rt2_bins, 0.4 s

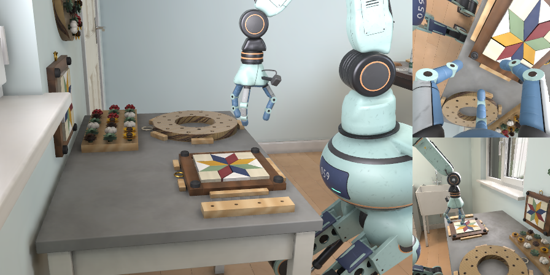R 273 -65 127, 0 1 -100, 99 -11 -1, 77, tips 0 -46 147, 40 23 147, -40 23 147. Base. Camera 698 997 443, -26 -91 -32, -96 27 1

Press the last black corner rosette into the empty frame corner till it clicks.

1 128 128 128 128 128 128 119 128 128 128 128 128 128 128 128 128 128 128 128
